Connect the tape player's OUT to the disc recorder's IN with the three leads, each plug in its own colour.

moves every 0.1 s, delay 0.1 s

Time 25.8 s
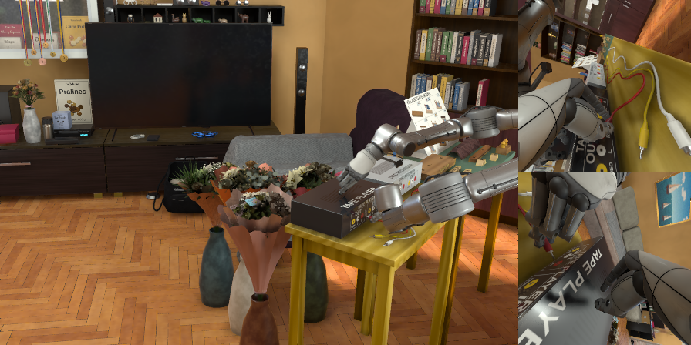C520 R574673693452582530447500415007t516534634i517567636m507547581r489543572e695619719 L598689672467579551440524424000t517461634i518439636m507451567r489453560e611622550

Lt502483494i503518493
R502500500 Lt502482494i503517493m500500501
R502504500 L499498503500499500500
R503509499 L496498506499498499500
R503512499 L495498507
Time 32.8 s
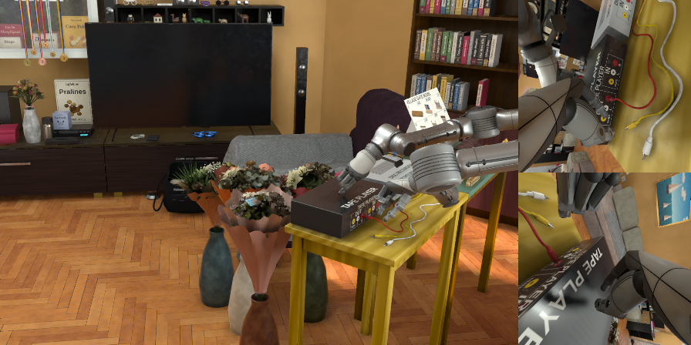C520 R574673693452582530447500415007t516534634i517568635m507547581r489543572e695619719 L602680657450586489533507406010t515469634i516430635m507454579r489456571e606608560

L508510489496482501500
L508510489496482501500
L508510489495482502500
L507509490496485501500e503511518
L505507492497489501500
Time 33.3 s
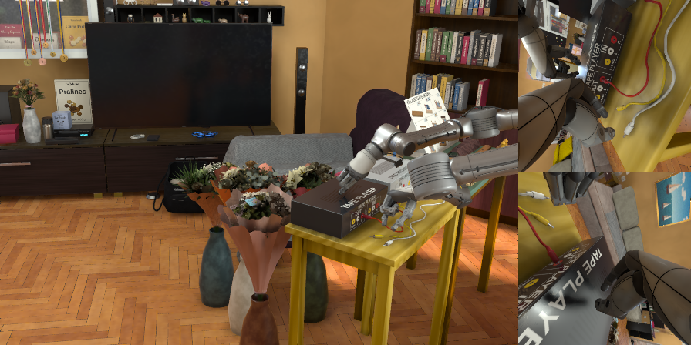C520 R574673693452582530447500415007t516534634i517568635m507547581r489543572e695619719 L605686650455583467561501421011t515469634i516430635m507453580r489456571e608616569

L503504496498493501500
hold
hold
L501500500
L501507500
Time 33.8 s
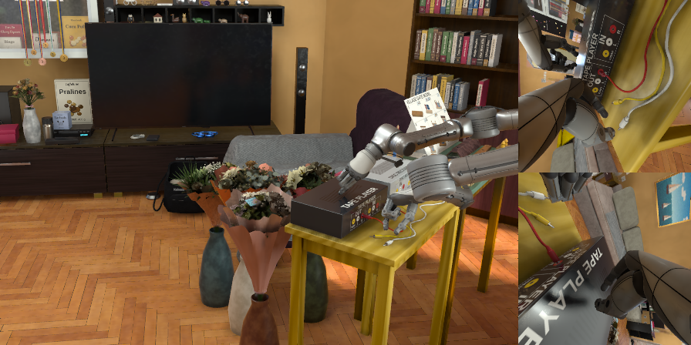C520 R574673693452582530447500415007t516534634i517568635m507547581r489543572e695619719 L606687648458582461568500427011t515469634i516430635m507453580r489456571e608618573

L501514500
L501518500
L501517500
L501514500
L501509500
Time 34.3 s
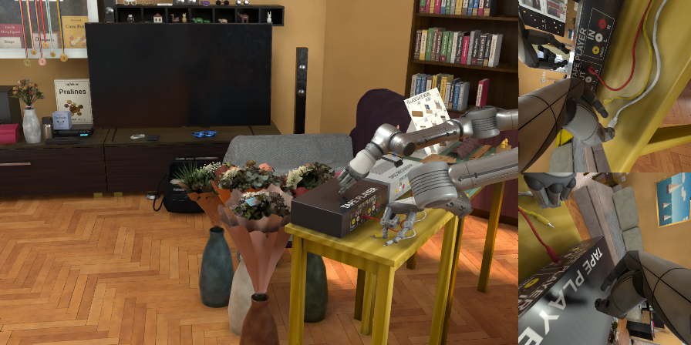C520 R574673693452582530447500415007t516534634i517568635m507547581r489543572e695619719 L606695648458582461568500427011t515469634i516430635m507453580r489456571e610623573

L501504500
L502501500
hold
Lt501496500i500503500
Lt501495500i500504500
Lt501495500i500504500
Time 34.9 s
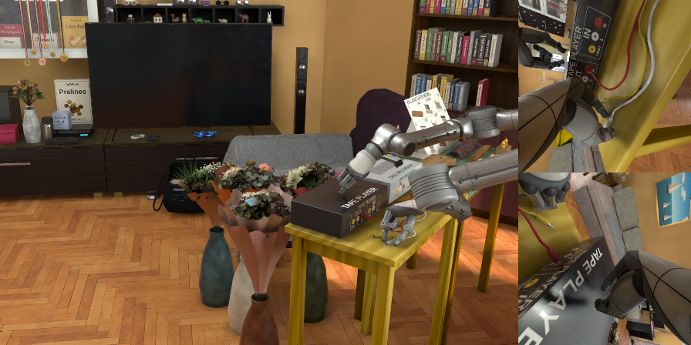C520 R574673693452582530447500415007t516534634i517568635m507547581r489543572e695619719 L606697648458582461568500427010t515468634i516430635m507453580r489456571e610625573

Lt501495500i501505500
Lt501495500i501505500
Lt501495500i501505500
Lt501495500i501505500
Lt500498499i500503499
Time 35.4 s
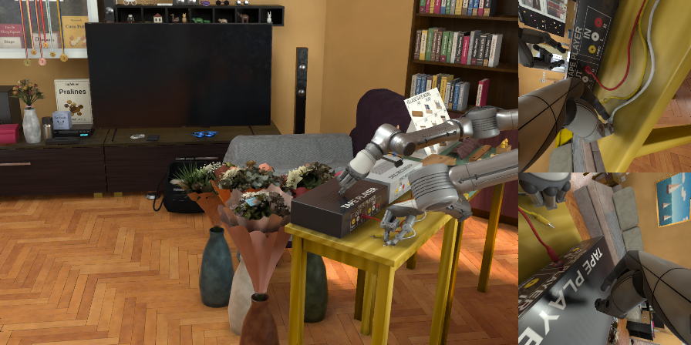C520 R574673693452582530447500415007t516534634i517568635m507547581r489543572e695619719 L606697648458582461568500427001t517461635i517436636m507453580r489456571e610624573

Lt501494498i501507498m500500498r500500499
Lt501490496i502510496m500500496r500500497
Lt501493498i501507498
Lt500492497i501507497m500500497r500500497
Lt501492497i501508497m500500497r500500497
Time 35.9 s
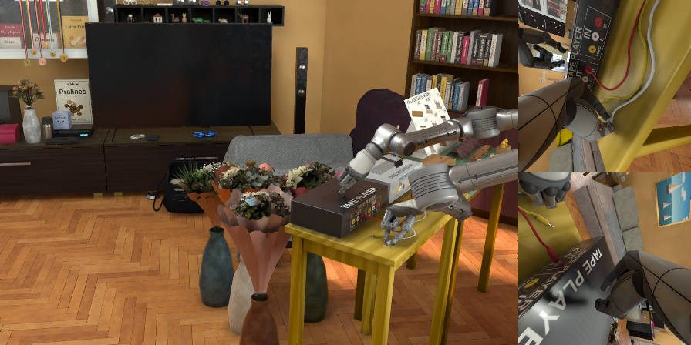C520 R574673693452582530447500415007t516534634i517568635m507547581r489543572e695619719 L606697648458582461568500427000t517460634i518438636m507453577r489456569e610624573

Lt500495498i501505498m500500497r500500497
Lt500496499i500504499m500500497r500500497
Lt500496499m500500497r500499498
Lt500496499m500500499
Lt500496499r500499500
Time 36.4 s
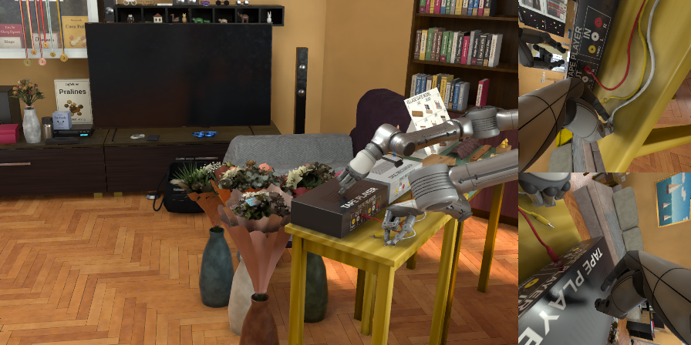C520 R574673693452582530447500415007t516534634i517568635m507547581r489543572e695619719 L606697648458582461568500427000t517461634i517438635m507452572r489455564e610624573

hold
L501494500
L502484499500499500500e497490501
L496474500502498502500e495484500
L486467502504496504500
L476466505505494506500
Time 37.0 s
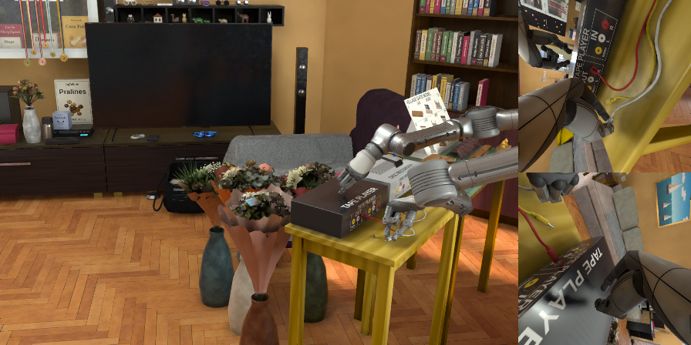C520 R574673693452582530447500415007t516534634i517568635m507547581r489543572e695619719 L605692648457582462569502427000t517461634i517438635m507452573r489455565e609621573

L467468507506493507500
L462471508506493507500
L461476508505493507500e497486503
L461479508504494506500
L461482508504496505500t500495499i501504499
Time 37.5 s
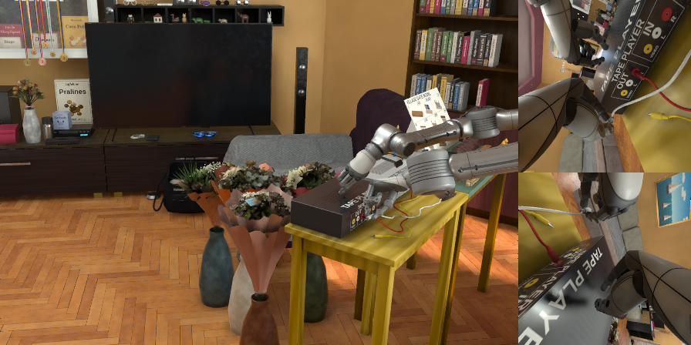C520 R574673693452582530447500415007t516534634i517568635m507547581r489543572e695619719 L585675652452580464577518438000t517461634i517438635m507452573r489455565e607612572

L466490508503498504500t500494498i501505498
L475501508t500493498i501506498m500500499r500500499
L486508506501500501500t500492498i501507498m500500498
L495510503t500493498r500499498e501504506
L500509501t500494498i501505498m500500498
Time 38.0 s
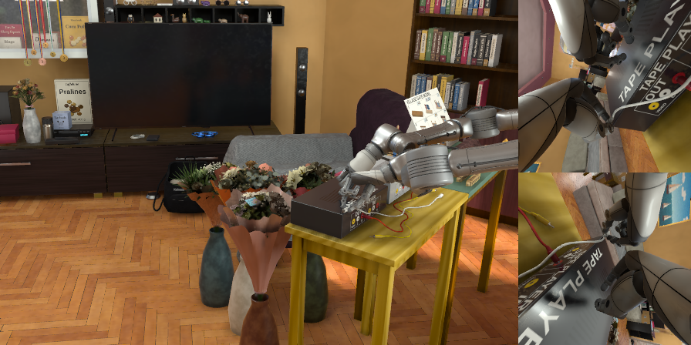C520 R574673693452582530447500415007t516534634i517568635m507547581r489543572e695619719 L571673656451580465578523442000t517460634i517438635m507452572r489455564e607612573

L501508501t500496499i501504499m499500500
L502509500t500496499m500500501r500501501
Lt500495499i501506499
Lt500494498i501507498
Lt500493498i501508498
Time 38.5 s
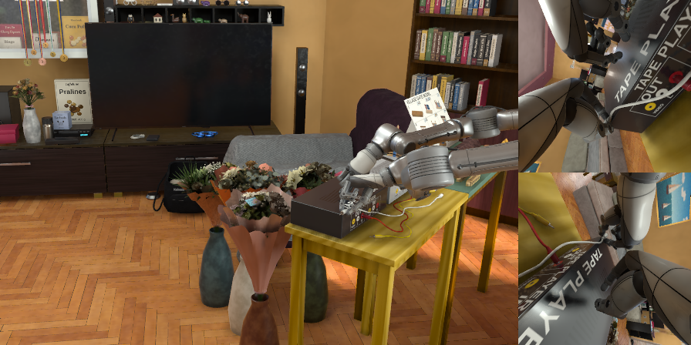C520 R574673693451582530447500415007t516534634i517568635m507547581r489543572e695619719 L571676656450579466578524442000t517461634i517437636m507452572r489455563e607613574

Lt500493498m500500499r500499499
Lt501485495i503516494
Lt502474489i505526488
L502503499499501499500t504466484i507534482m500500499r500500499
L505497497499502499500t504467484m500500498
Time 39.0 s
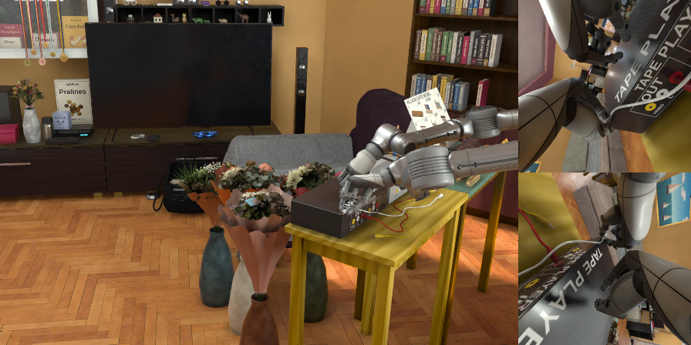C520 R574673693451582530447500415007t516534634i517568635m507547581r489543572e695619719 L570676656449579466578525442000t517460634i517437635m507452571r489454563e607613574

L510492494499507499500t503468485m500499498r500499498
L517490489499513499500t503471487i506531485m500499498
L521493488499517500500t502476490i505526488m500499498
L522499492499519500500t503472488i506529486e499490475
L520503498499520500500t503469485i506532483
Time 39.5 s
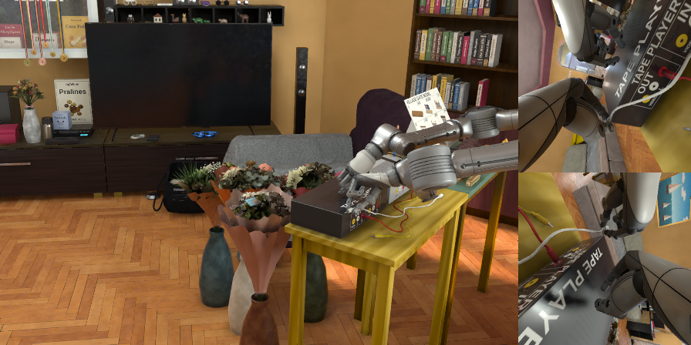C520 R574673693451582530447500415007t516534634i517568635m507547581r489543572e695619719 L576673653445579474567523429000t517459634i517438635m507451568r489453561e606609565

L519505500499520499500t503467484i507533482
L519506500499519499500t503467484
L520505499499519500500t503467484
L519505500499519500500t503468484
L517505501499520499500t503468484
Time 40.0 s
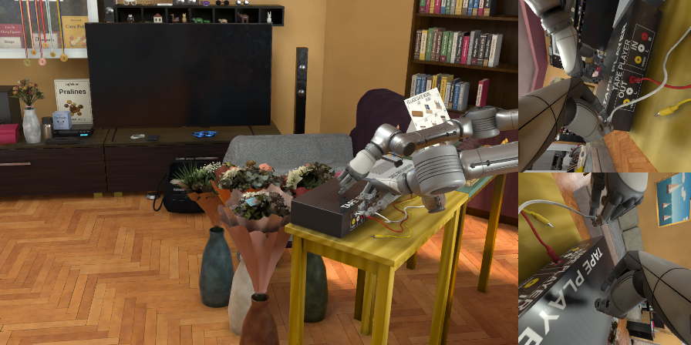C520 R574673693452582530447500415007t516534634i517568635m507547581r489543572e695619719 L586675653439579493537521410000t517459634i517438635m507451568r489453561e607607554

L516506502499520499500t503468484e502495487
L514506503499520499500t503468484e502496489
L511506504499519499500t503468484e502498490
L509507505499519499500t503468484e502501492
L507507506499520500500t503468485e502502492
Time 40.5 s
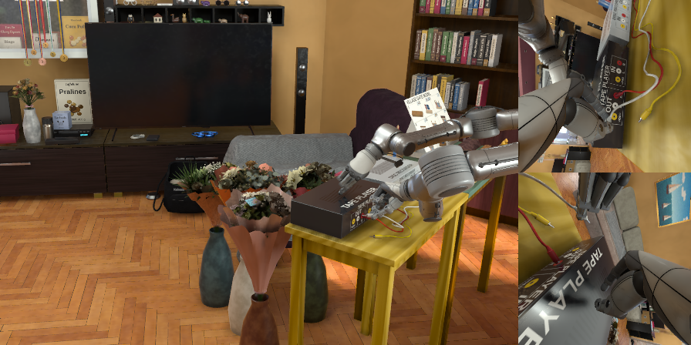C520 R574673693452582530447500415007t516534634i517568635m507547581r489543572e695619719 L593679655440579513503519402000t517459634i517438635m507451568r489453561e608605546

L505507506499520500500t503468485e502504494
L505507507499520499500t503468485e502507496
L505506508499520499500t503468484e502510498
L505506508499519500500t503468484
L505507507499519500500t503468484
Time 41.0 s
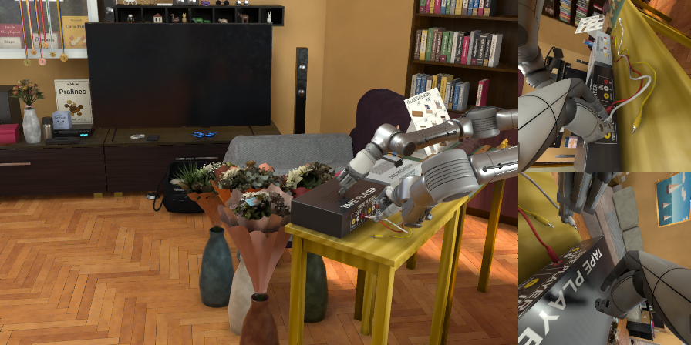C520 R574673693452582530447500415007t516534634i517568635m507547581r489543572e695619719 L596683659449580532468517407000t517459634i517438635m507451568r489453561e609607543

L502507509500518499500t503468485
L497509511500516499500t503468485
L492509512499513500500t503468485
L490507510499508500500t503468485
L492504508t502471487i506531485r500500499
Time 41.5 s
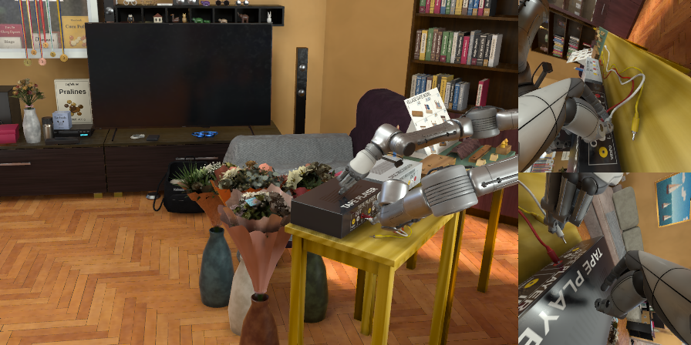C520 R574673693452582530447500415007t516534634i517568635m507547581r489543572e695619719 L596688665461581545441515421000t517459634i517438635m507451568r489453561e610616545

Lt502469486i506532483
Lt501476490i505526488
Lt500484495i503518493m500500499
L501499500500500500500t499486495i502516494
Lt500485495
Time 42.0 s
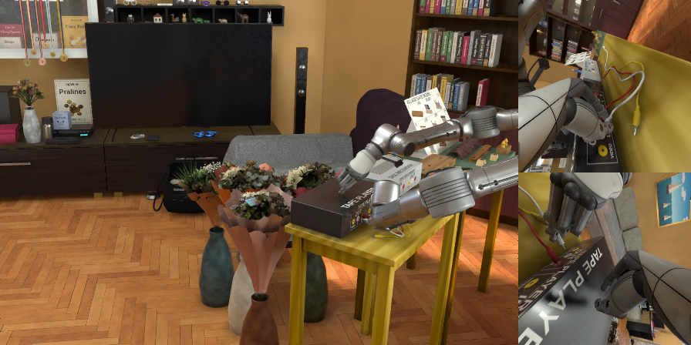C520 R574673693452582530447500415007t516534634i517568635m507547581r489543572e695619719 L593689667462581545439516422000t517460634i518438635m507451567r489453560e610618548

Lt500484495m500500501
R502502499 L500499501t500485495
R503507499 L497499503500499500500t500484495
R503511499 L495499505500498499500t500484495
R502511500 L495499506t500484495
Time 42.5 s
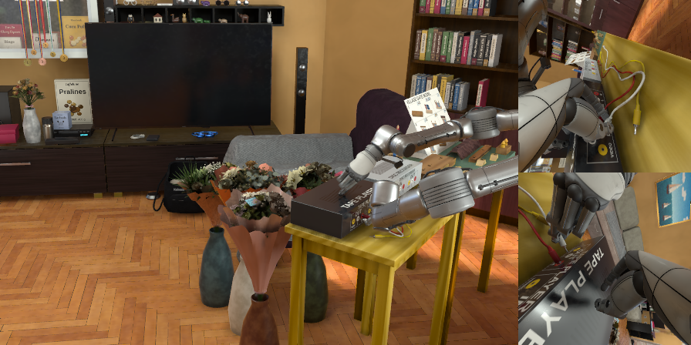C520 R574674693452582530447500415007t516534634i517568635m507547581r489543572e695620718 L592689667463581545439516422000t517460634i517438635m507451568r489453560e610618548

R503513500t500501500i500499500 L496500504t500484494
R503513500500500499500t500509498i501492498m500500498r500500498 Lt500484494
Rt502517495i503484495m500500496r500500497 Lt500484494
Rt502522493i504480493r500500497 L499500502t500485495
Rt502521493m500500497r500500497 Lt500485495
